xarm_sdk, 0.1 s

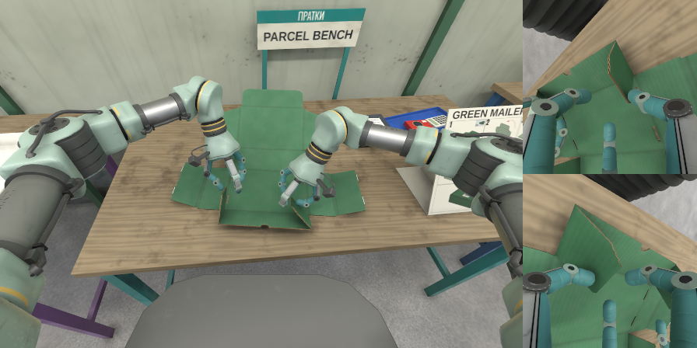R 477 -74 62, -24 40 -88, 17 91 37, 43, tips 0 -29 133, 26 14 133, -26 14 133. L 511 78 95, -35 -22 -91, -2 97 -23, 55, tips 0 36 147, 31 -18 147, -30 -18 147. Base. Head 0 48. Camera 107 -1 590, 66 0 -75, 0 -100 0
right.set_servo_cartesian([477.0, -74.0, 62.1, 157.3, -16.6, 176.2])
right.set_gripper_position(256)
right.move_thumb(0.0, -29.3, 132.5)
right.move_index(25.8, 14.3, 132.9)
right.move_middle(-25.8, 14.2, 132.9)
left.set_servo_cartesian([511.3, 78.4, 95.5, -165.7, -20.3, 176.3])
left.set_gripper_position(329)
left.move_thumb(0.0, 35.6, 147.0)
left.move_index(30.9, -18.0, 146.7)
left.move_middle(-30.2, -17.7, 146.7)
base.move(0.0, 0.0, 0.0)
head.move(0.0, 48.0)

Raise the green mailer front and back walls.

right.set_servo_cartesian([491.2, -114.1, 78.4, 167.0, -20.6, 176.1])
right.set_gripper_position(258)
right.move_thumb(0.0, -30.1, 132.9)
right.move_index(26.0, 14.3, 133.0)
right.move_middle(-26.0, 14.3, 133.0)
left.set_servo_cartesian([522.8, 97.7, 109.1, -168.1, -21.1, 176.2])
left.set_gripper_position(330)
left.move_thumb(0.0, 35.6, 146.2)
left.move_index(31.2, -18.2, 146.2)
left.move_middle(-30.3, -18.2, 146.1)
base.move(-0.1, 0.1, 0.0)
